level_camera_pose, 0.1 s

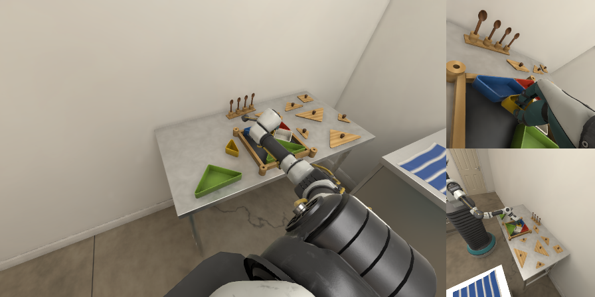R 219 606 679, 12 99 10, 32 -13 94, 0, tips 16 39 125, 24 53 125, 8 52 126, -10 43 56, -22 41 51. Base. Head -40 46. Camera 1530, 0 72 69, 100 0 0
R555651420512599510532487594000t500500500i500500500m500500500r500500500l500500500 B500500500 E500500

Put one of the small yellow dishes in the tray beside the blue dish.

R555655420512599510532486594000t501518493i497491497m497488493
